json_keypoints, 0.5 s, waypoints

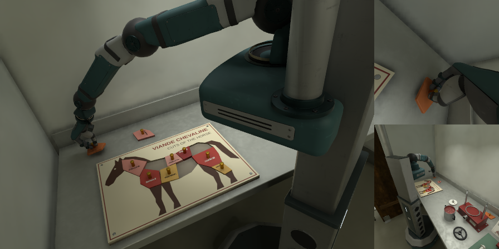R 718 245 44, 1 -32 -95, 70 68 -22, 5, tips 15 34 124, 24 54 125, 6 55 126. Base. Camera -165 519 637, 60 -56 -57, -75 -65 -14
{"arm": {"points": [717.3, 282.3, 157.6, 709.6, 236.0, 46.4, 727.0, 253.1, 40.9], "thumb": [15.4, 34.1, 123.9], "index": [23.9, 53.8, 125.0], "middle": [6.3, 54.5, 126.1]}, "base": [0.0, 0.0, 0.000]}

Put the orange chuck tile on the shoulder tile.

{"arm": {"points": [710.3, 245.2, 227.9, 667.4, 227.2, 116.8, 685.2, 234.0, 110.7], "thumb": [15.2, 39.4, 122.4], "index": [22.9, 50.8, 124.0], "middle": [6.4, 49.6, 123.1]}, "base": [-0.1, 0.0, 0.000]}
